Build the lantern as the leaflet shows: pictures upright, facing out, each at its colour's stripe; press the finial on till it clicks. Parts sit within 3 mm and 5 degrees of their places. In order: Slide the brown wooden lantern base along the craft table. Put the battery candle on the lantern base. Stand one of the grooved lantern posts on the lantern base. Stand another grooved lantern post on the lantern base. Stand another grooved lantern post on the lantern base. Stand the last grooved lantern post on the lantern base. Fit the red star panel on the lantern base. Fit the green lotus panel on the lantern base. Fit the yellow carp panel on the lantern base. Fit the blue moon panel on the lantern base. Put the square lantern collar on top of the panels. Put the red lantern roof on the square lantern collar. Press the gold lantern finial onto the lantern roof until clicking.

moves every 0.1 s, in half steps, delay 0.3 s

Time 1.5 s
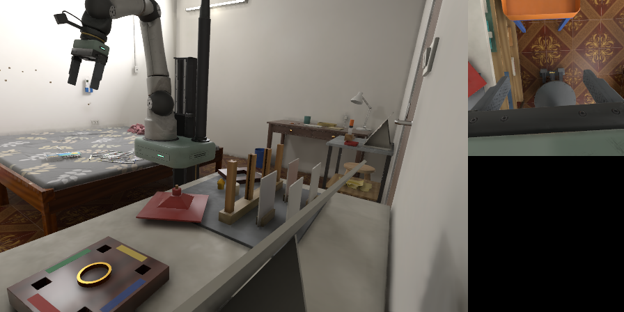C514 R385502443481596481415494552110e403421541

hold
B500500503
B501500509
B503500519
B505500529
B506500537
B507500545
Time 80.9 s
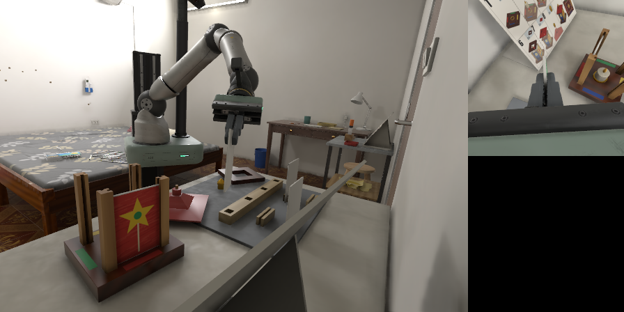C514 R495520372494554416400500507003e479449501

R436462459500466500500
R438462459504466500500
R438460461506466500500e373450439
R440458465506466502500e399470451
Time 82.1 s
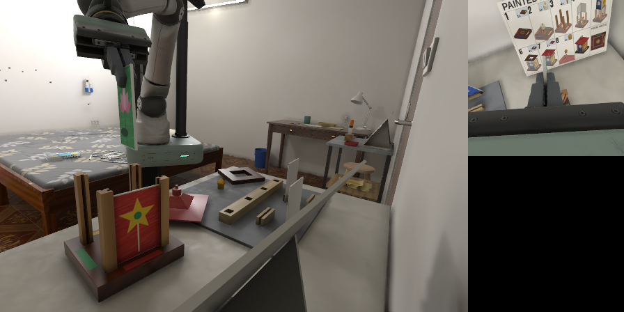C514 R454497348549565442423500436003e440437469

R480566490502490502500
R492558496500496500500
R496538500
R500516500
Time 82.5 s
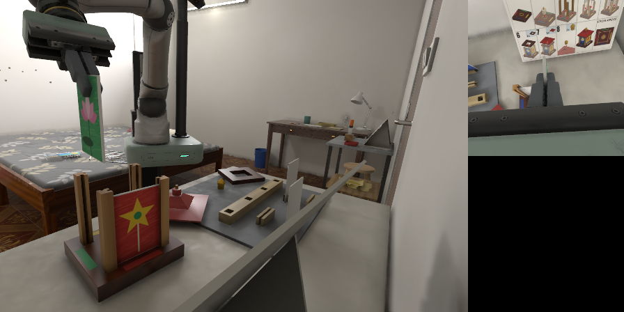C514 R446506344554569452434500425003e437445458

hold
hold
R500504502
R500508502
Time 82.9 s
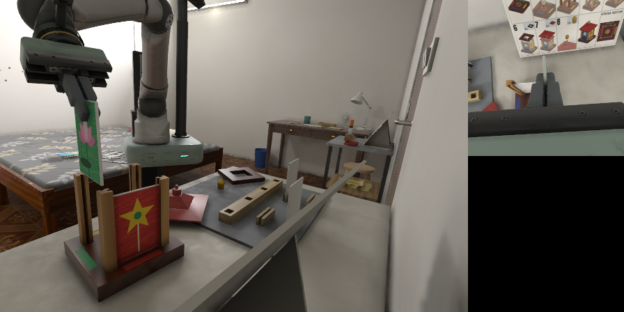C514 R446511344554569452434500425003e437446456

R500508500
R500510500
R500516500
R500520500
R498514500
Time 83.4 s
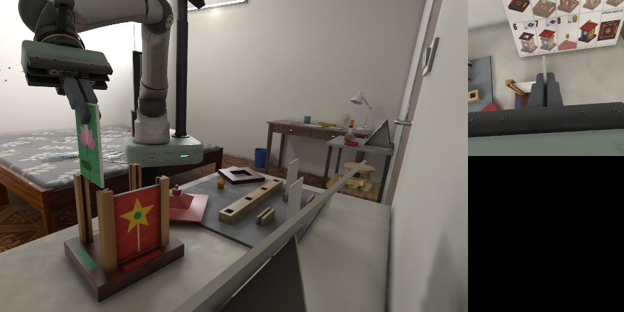C514 R446513344554569452434500425003e437446456

hold
hold
hold
R500520500
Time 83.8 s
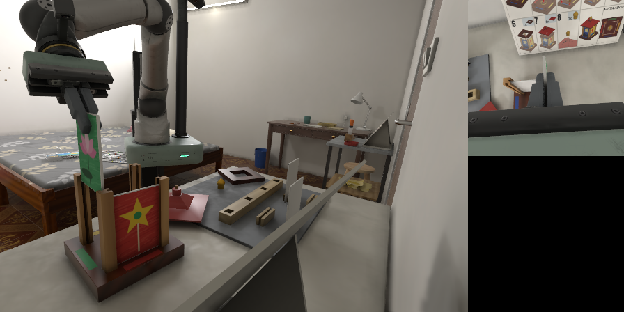C514 R446516344554569452434500425003e437447455

R500542500
R500558500
R500566500
R500572500
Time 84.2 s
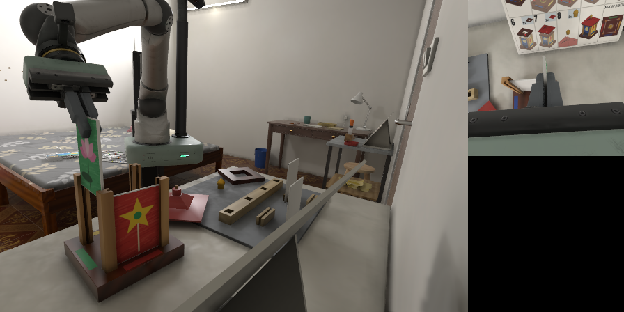C514 R446521344554570452434500425003e437448454

R500574502e508528476
R500570502
R500564500
R498548500
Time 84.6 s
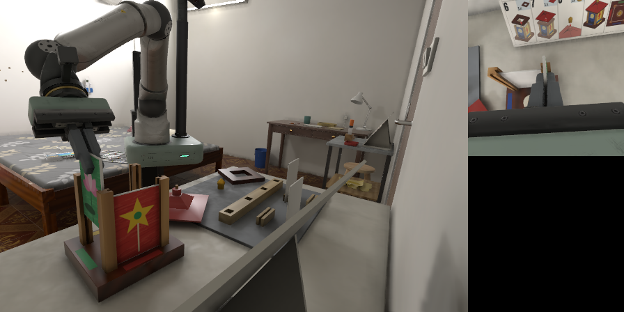C514 R446536344554569452434500425003e438453449

R500532502500498500519
R500516500
R500506500
hold
